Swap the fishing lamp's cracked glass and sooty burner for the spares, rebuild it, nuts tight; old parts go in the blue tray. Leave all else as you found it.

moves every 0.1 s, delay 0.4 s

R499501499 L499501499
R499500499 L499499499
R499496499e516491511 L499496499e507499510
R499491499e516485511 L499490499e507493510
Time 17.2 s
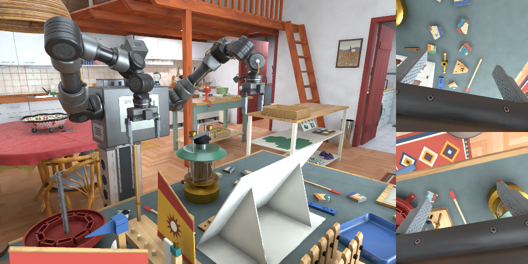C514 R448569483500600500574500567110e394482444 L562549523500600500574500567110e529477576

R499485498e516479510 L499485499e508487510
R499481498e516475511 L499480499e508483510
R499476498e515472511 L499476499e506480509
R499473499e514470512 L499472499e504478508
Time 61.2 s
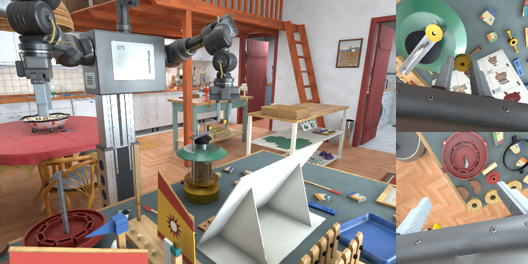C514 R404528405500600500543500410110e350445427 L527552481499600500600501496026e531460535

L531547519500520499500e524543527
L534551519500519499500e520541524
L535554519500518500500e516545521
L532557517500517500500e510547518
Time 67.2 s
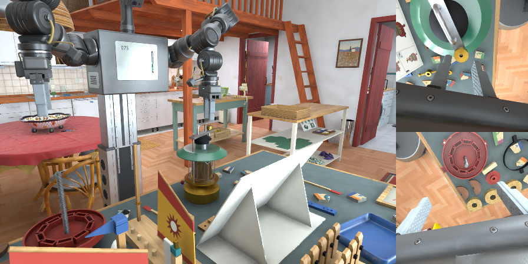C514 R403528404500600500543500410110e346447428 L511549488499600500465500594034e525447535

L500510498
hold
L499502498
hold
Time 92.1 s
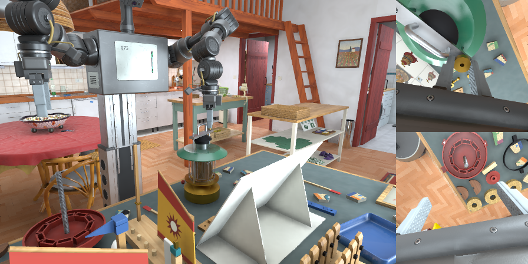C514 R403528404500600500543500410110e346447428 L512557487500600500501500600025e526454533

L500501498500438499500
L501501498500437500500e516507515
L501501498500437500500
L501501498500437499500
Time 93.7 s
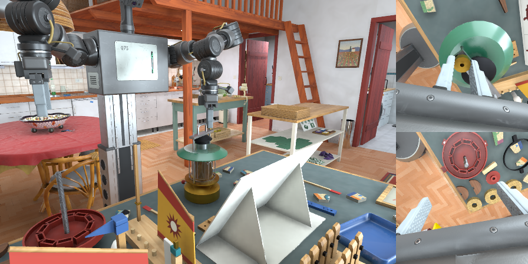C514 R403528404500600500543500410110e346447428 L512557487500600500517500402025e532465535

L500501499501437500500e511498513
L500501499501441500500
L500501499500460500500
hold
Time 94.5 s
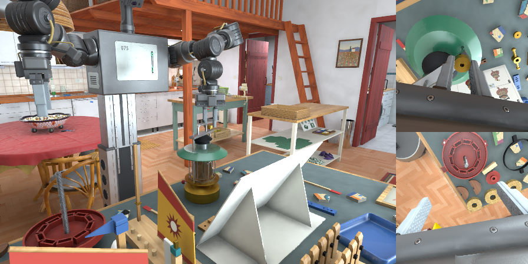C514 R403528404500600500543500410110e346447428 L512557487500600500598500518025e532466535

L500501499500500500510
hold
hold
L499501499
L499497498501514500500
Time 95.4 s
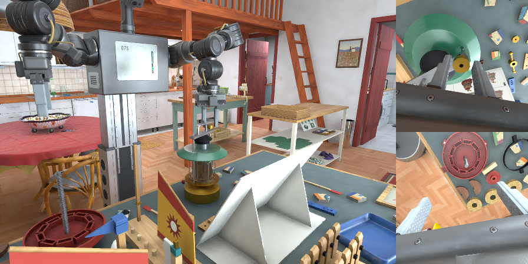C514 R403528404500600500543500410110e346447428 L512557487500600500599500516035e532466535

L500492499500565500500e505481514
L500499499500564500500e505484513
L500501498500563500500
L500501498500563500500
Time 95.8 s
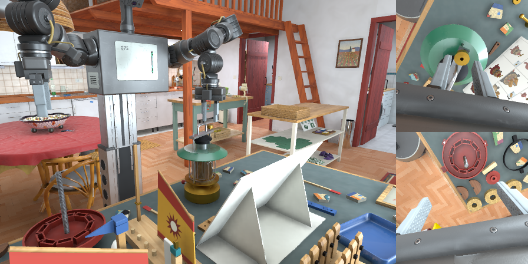C514 R403528404500600500543500410110e346447428 L512550487500600500587500450035e530458536

L500501498500563500500
L500501499500564500500e503486511
L500501499500563500500
L500501499500563500500e508493512
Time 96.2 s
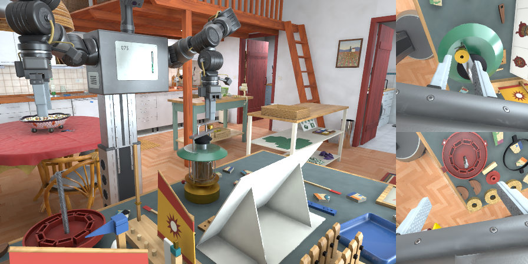C514 R403528404500600500543500410110e346447428 L512549487500600500520500402035e528452536

L500500498500563500500
L500501498500563500500e514501513
L500501498500564500500
L500501499500563500500e515502514
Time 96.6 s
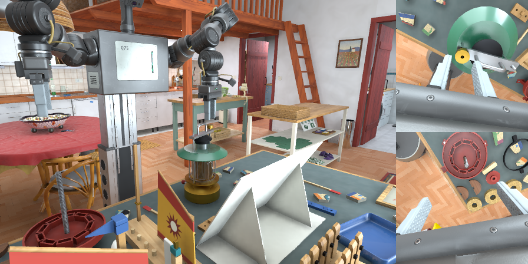C514 R403528404500600500543500410110e346447428 L512549488500600500440500420035e525447535

L500501498500563500500
L500506499500564500500e515505512
L500514498500566500500e517512510
L500521499500567500500e518516509
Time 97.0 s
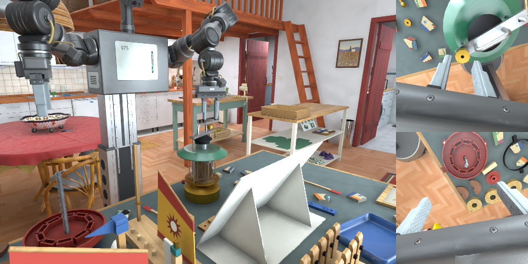C514 R403528404500600500543500410110e346447428 L512549487500600500400500491035e524447535

L500522498500566500500e517517508
L500517498500553500465e515511509
L499509498500531500500e514506511
hold
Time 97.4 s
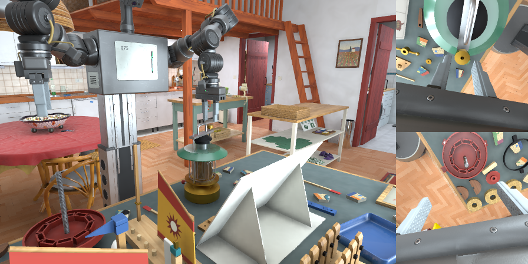C514 R403528404500600500543500410110e346447428 L512552488500600500428500569035e525449535

hold
L499501498500487500500
L499501498500465500500
L499501498500446500500
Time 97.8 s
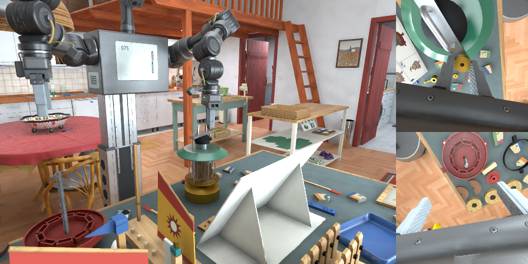C514 R403528404500600500543500410110e346447428 L512557487500600500480500598025e526453533

L499501498500439500500
L500501498500437500500
L500501498500437499500e518509515
L500501498500437499500
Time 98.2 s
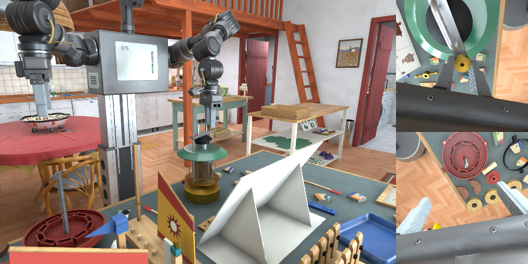C514 R403528404500600500543500410110e346447428 L512557488500600500454500589025e527455533

L500500497500437499500
L501500497500438500500
L501500497500438500500
L501500497500438499500e516509515
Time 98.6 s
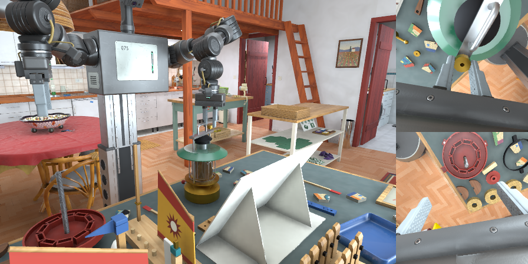C514 R403528404500600500543500410110e346447428 L512557488500600500404500526025e530460534

L501500498500438499500e513501514
L501500498500437499500
L501500498500438499500e512498514
L501500498500438500500e512499514
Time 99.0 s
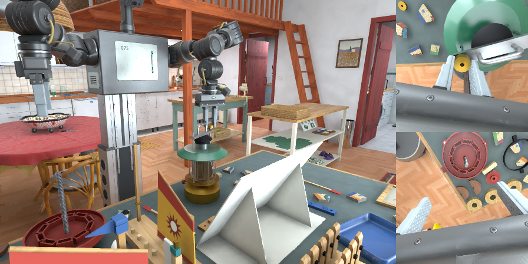C514 R403528404500600500543500410110e346447428 L512557488500600500415500447025e532464535

L501500498500438499500e511495514
L501500499500437499500e511498513
L501499499501437500500e513499515
L501499499501437500500e512497514
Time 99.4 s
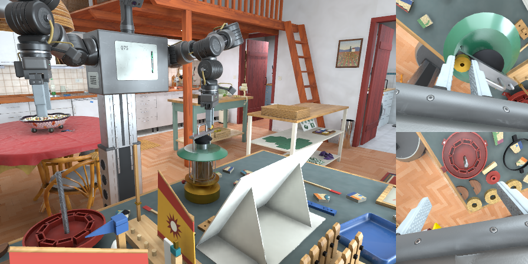C514 R403528404500600500543500410110e346447428 L512557487500600500481500402025e533466535

L501499500500438500500
L501499500500438499500e512495515
L501499500501438500500e511496514
L500499500501437500500
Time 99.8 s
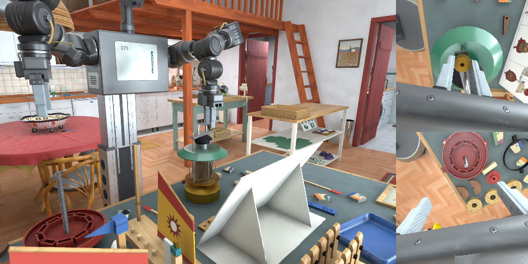C514 R403528404500600500543500410110e346447428 L512557487500600500560500420025e532465535

L500499500501437500500e513501514
L500500500500450500500
L500501500500472500500e512498514
hold
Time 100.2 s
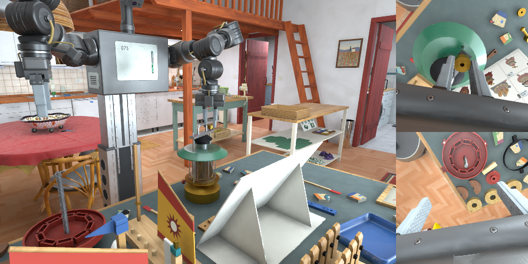C514 R403528404500600500543500410110e346447428 L512557487500600500599500489025e532464535

hold
hold
L499492500
L500483500501503500500
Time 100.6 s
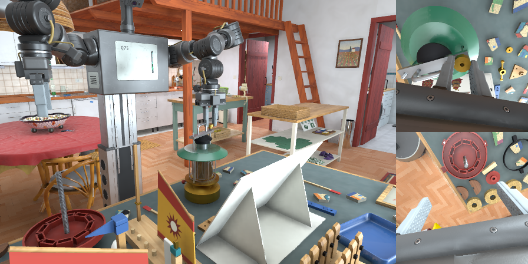C514 R403528404500600500543500410110e346447428 L512556487500600499590500544025e533465535

L503476504501516500500
L506477507500533500500
L510489511500548500500e517482528
L513504513500558500500e517487527
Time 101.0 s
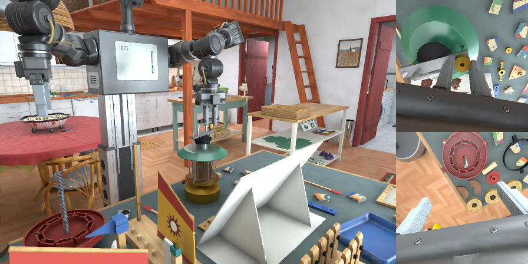C514 R403528404500600500543500410110e346447428 L512555487500600500590500544025e532464535

L515517514501562500500
L515524514501563500500
L514529514500563500500
L514532514500563500500e519510521
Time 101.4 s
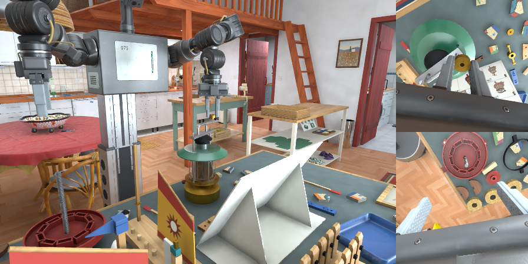C514 R403528404500600500543500410110e346447428 L515548491500600500600500499025e533457539

L514535514500563500500e518513519
L514539515500564500500e521521521
L514545515500564500500e526535524
L515549514500563500500e526542525
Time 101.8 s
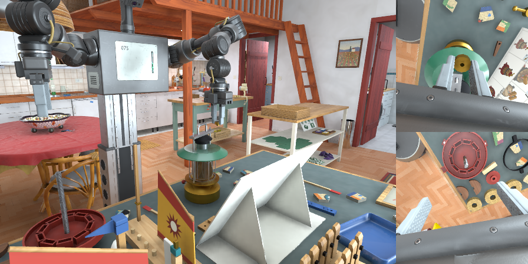C514 R403528404500600500543500410110e346447428 L521557497500600500566500425025e536457543

L515554514500560500500e524548525
L513557513500555500500e520549523
Re512491501 L509560509500541500500e514552520
L505562505500528499500e509556518
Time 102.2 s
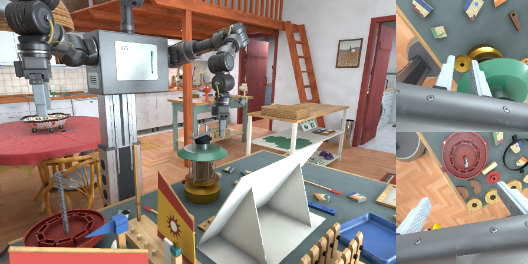C514 R403528404500600500543500410110e346447428 L527572503500600500489500401025e541465545

L502563502500514499500e504559515
L500562500e499555512
L500555499
L499547499
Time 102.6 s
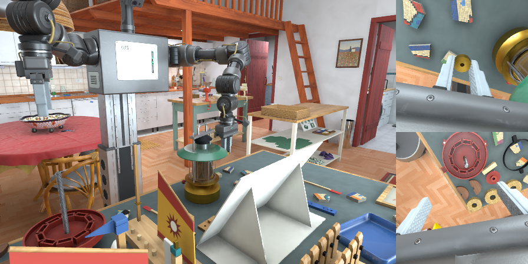C514 R403528404500600500543500410110e346446428 L531594507500600501431500428025e545483548

L499532499
L499520499
L500509498
hold
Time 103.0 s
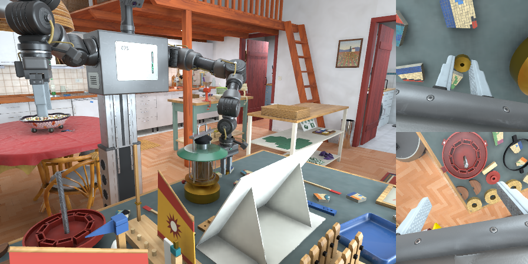C514 R403528404500600500543500410110e346447428 L532617508500600501425501434025e543504548

hold
hold
L499502499500500500510
hold
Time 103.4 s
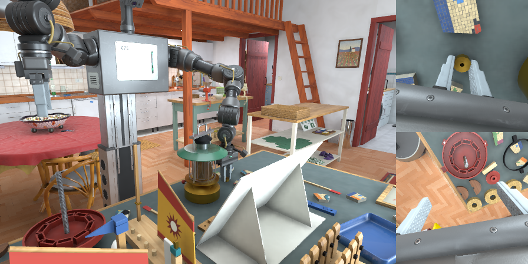C514 R403528404500600500543500410110e346447428 L532624508500600500425501434025e540511548

hold
hold
L499498499
L499487499
L499472499500500500503
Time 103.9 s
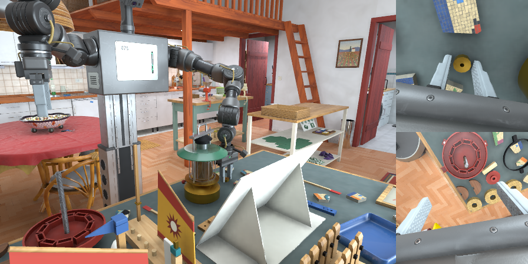C514 R403528404500600500543500410110e346447428 L532624508501600500425500434035e540511548

L499456498
L499444498
L499437499e520453520
L499435499e517451519
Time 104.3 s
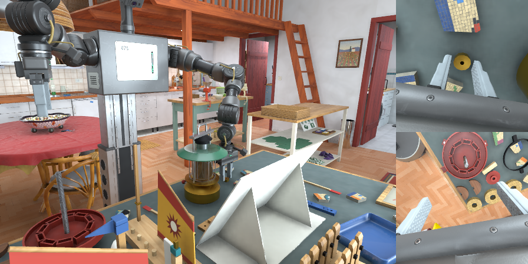C514 R403528404500600500543500410110e346447428 L532621508501600500425501434035e541510548

L499435498501499501500
L497437496501496501500
L494438492501490500500
L490439487501482500500
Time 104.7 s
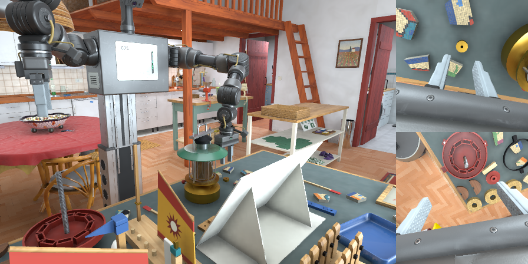C514 R403528404500600500543500410110e346447428 L532599508501600499425500434038e546496551

L484443480500472500500e498466504
L479447474500462500500e491462496
L473452467500451500500e484461488
L470457463501443500500e480465484
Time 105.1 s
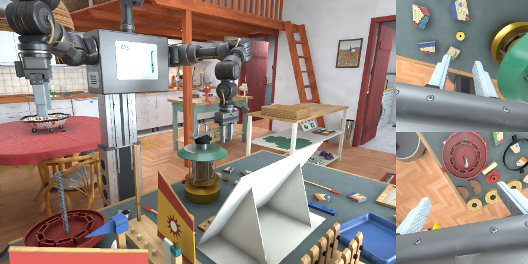C514 R403528404500600500543500410110e346446428 L531574507501600500431500428038e548479553

L468467460500439500500e478472482
L467476459500436500500e477481480
L468488459500436500500e477490479
L469497461500439500500e481502480
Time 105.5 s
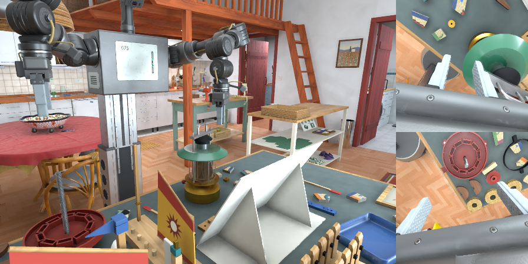C514 R403528404500600500543500410110e346447428 L522554497500600500478500403038e541464547

L477507469500454500500
L485514480500470500500
L494514490500485500500
L498507496
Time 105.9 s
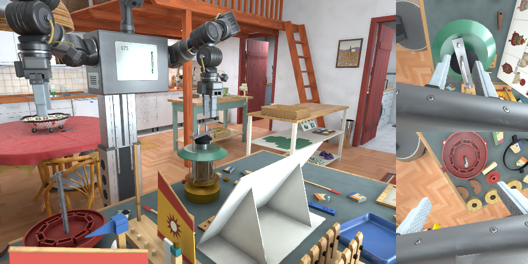C514 R403528404500600500543500410110e346447428 L510546482501600500557500418038e528456534

hold
hold
hold
L500512497500501500500
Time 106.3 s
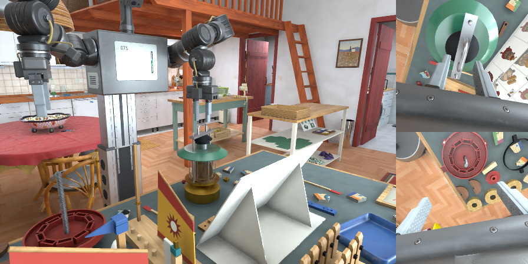C514 R403528404500600500543500410110e346446428 L504549475500600501583500445038e520460526

L499523497500502500500
L500531498
L500529499
L501522499
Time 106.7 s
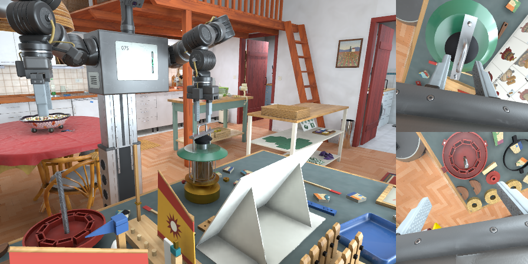C514 R403528405500600500543500410110e346446428 L505549476500600500583500445038e521461526

L500514498
L500506498
hold
hold
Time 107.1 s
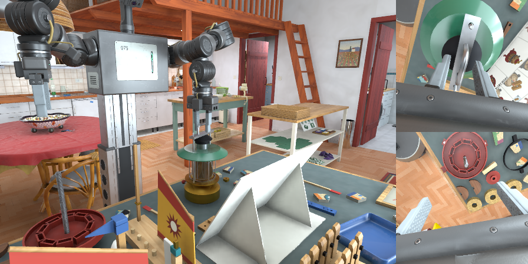C514 R403528404500600500543500410110e346447428 L504559476500600500582500443038e521467525

L500501498500500500462
hold
hold
hold
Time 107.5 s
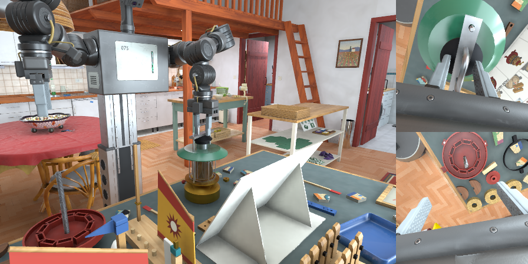C514 R403528404500600500543500410110e346447428 L504562476500600500582500443038e521469524

hold
L499501498
hold
hold
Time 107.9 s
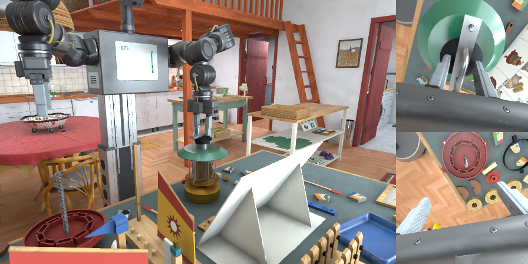C514 R403528404500600500543500410110e346447428 L505562476500600500582500443038e522469525

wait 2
L500493498
L500484499
L499474502
L498472509e520477523
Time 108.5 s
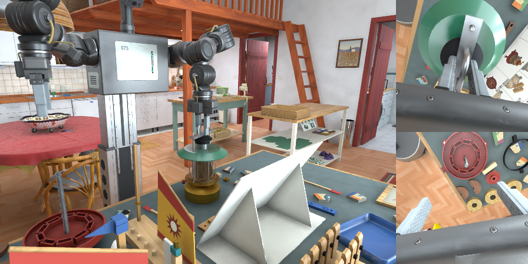C514 R403528404500600500543500410110e346447428 L504562476500600500582500443021e522469525

L497477527e530476534
L495487544e536476542
L494500556e540484546
L494510558e539495545
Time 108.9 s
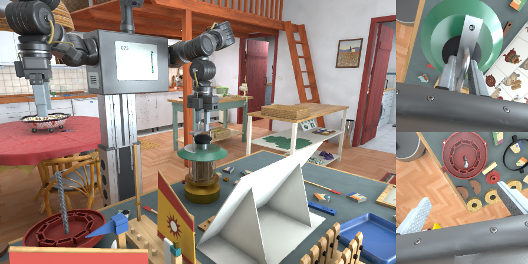C514 R403528404500600500543500410110e346447428 L504556476500600500582500443021e522466526

L494522556501499501500e538509541
L494530552e534518536
L494540543
L495548533e527542523
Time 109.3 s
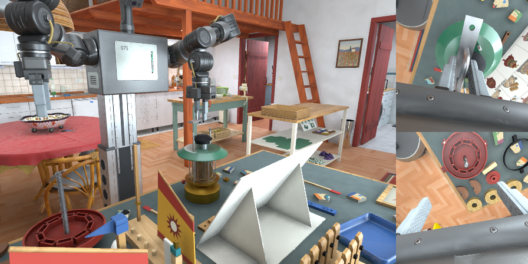C514 R403528404500600500543500410110e346446428 L503550490501600499582499443021e529457535

L497555520e523552518
L498559509e516554513
Re511493501 L500562502e511552511
L499562499e509550512
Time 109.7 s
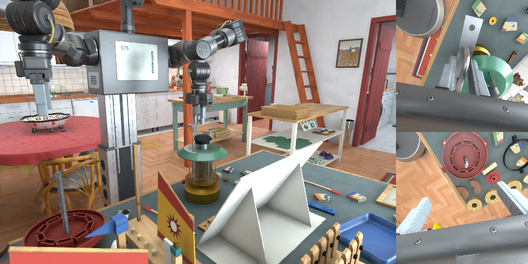C514 R403528404500600500543500410110e346447428 L501560511500600500583500444021e538463543

L500561499e506549513
L499561499e504549514
L500562499e502548515
L500560499e500545515
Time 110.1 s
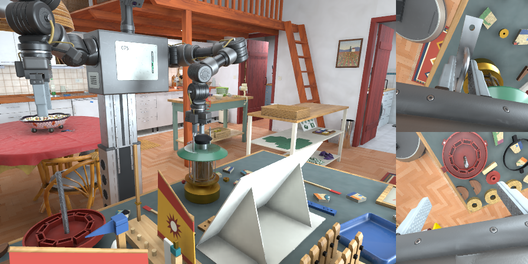C514 R403528404500600500543500410110e346447428 L501582517500600500583501444021e541482542

L500553499e500538515
L500544499
L500529498
L499518499
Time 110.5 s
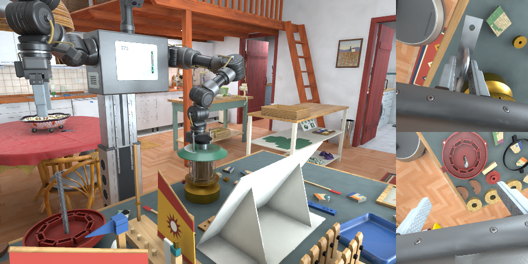C514 R403528404500600500543500410110e346447428 L501606517500600501583501444021e538501542

L499509499
hold
hold
hold
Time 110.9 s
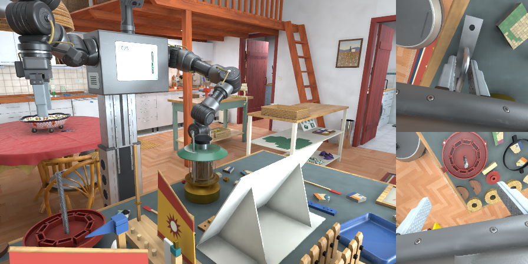C514 R403528404500600500543500410110e346447428 L501623517500600500583500444021e535514543

L499502498500500500517
hold
hold
L500501499
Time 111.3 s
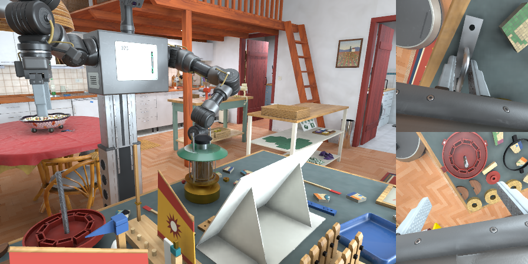C514 R403528404500600500543500410110e346447428 L501625517500600500583500444021e535516543

L500498499
L500487499
L499473499
L499456499e520465510
